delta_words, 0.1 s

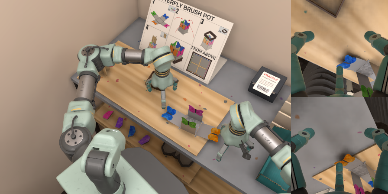R 257 1004 456, 0 100 0, -96 0 28, 110, tips 0 -63 147, 54 31 147, -55 31 147. L 11 1004 718, 0 100 0, 86 0 52, 110, tips 0 63 147, 54 -32 146, -55 -31 146. Base. Camera 1068, -5 82 57, 100 6 0

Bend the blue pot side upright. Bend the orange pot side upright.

R right 2 down 11 away 1 open 1t500500499i500500500m500500500 L right 1 down 10 away 1 open 1t500500500i500500500m500500500 B500500500
